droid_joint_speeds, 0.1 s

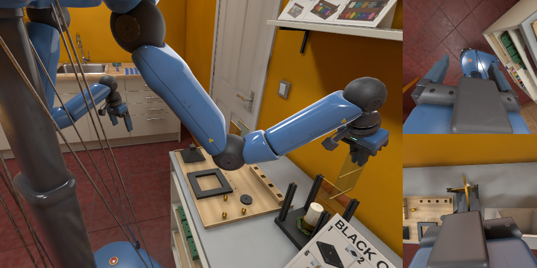R joints 62 33 99 18 -106 -28, 411 -700 348, 46 -23 -86, -43 -90 1, 7. L joints 6 -27 138 0 -99 0, 302 238 157, 21 2 -98, 10 -99 0, 94. Torso joints 831. Base. Camera -258 -640 671, 72 51 -48, 60 -79 6

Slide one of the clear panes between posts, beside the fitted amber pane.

[0.07, 0.01, -0.13, -0.03, 0.07, 0.03, 1.00, 0.00, 0.01, -0.01, 0.00, 0.00, 0.00, 0.00, 0.000, 0.000, 0.000, 0.00]
